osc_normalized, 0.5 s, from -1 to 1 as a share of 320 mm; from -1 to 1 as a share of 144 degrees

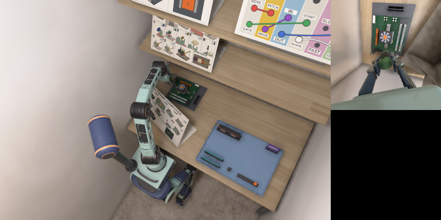R 571 190 199, 22 3 -97, -90 -38 -22, 31. Base. Camera -117 -563 1800, 26 37 -89, 52 -83 -19

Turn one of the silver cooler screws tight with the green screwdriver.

[0.005, 0.003, -0.020, 0.000, 0.000, 0.000, 0.65, 0.000, 0.000, 0.000]
